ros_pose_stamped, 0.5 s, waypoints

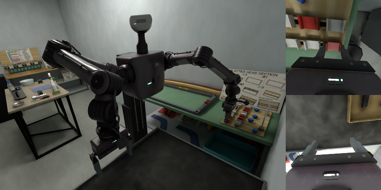R 387 -477 1041, 0 0 -100, 0 -100 0, 110. L 493 358 837, 0 0 -100, 2 -100 0, 46. Base. Camera 732 -625 1441, -69 60 -40, 68 72 -9
right_pose: {position: {x: 0.3870, y: -0.4767, z: 1.0415}, orientation: {x: -1.000, y: 0.000, z: 0.001, w: 0.001}}
right_gripper: {position: 0.1100}
left_pose: {position: {x: 0.4928, y: 0.3583, z: 0.8372}, orientation: {x: 1.000, y: 0.010, z: 0.000, w: 0.001}}
left_gripper: {position: 0.0461}
base: {forward: 0.0000, left: 0.0000, turn_left: 0.000}

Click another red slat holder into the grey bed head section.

right_pose: {position: {x: 0.3871, y: -0.4767, z: 1.0415}, orientation: {x: -1.000, y: 0.000, z: 0.001, w: 0.001}}
left_pose: {position: {x: 0.4874, y: 0.3615, z: 0.8801}, orientation: {x: 1.000, y: 0.010, z: 0.001, w: 0.001}}
left_gripper: {position: 0.0364}
base: {forward: 0.0002, left: 0.0000, turn_left: -0.001}
